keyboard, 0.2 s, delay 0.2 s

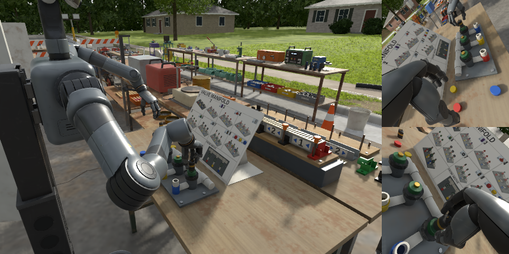R -4 527 862, 0 100 -1, 48 1 87, 38, tips 16 20 123, 26 74 125, 6 74 125, -13 40 67. L -236 460 1270, 0 100 0, -85 0 52, 69, tips 17 -4 124, 27 -89 125, 6 -90 125, -13 -40 66. Base. Camera 665, 0 39 92, 100 0 0

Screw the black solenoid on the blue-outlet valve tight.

R> d2 r1 s2 q20 L> x1
